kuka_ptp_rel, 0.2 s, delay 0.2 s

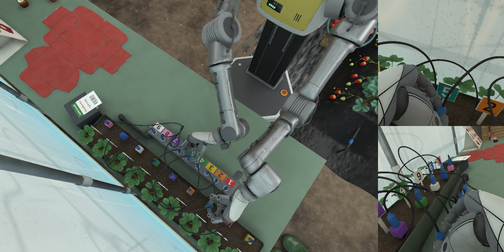R joints 96 0 -110 38 -119 77 -9, 811 51 888, 75 9 -66, 11 -99 -1, 0, tips 18 41 122, 19 65 124, 7 49 67, -11 47 60. L joints 52 12 4 64 19 -60 54, 903 223 932, 34 -63 -70, -86 -51 4, 0, tips 18 -40 122, 19 -65 124, 7 -48 67, -11 -47 59. Torso joints 686. Base. Camera 932 191 1817, -23 -23 -95, -63 78 -3

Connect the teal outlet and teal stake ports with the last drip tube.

R: PTP_REL {A1 -0.08, A2 0.00, A3 -0.03, A4 -0.07, A5 -0.03, A6 -0.08, A7 -0.01}
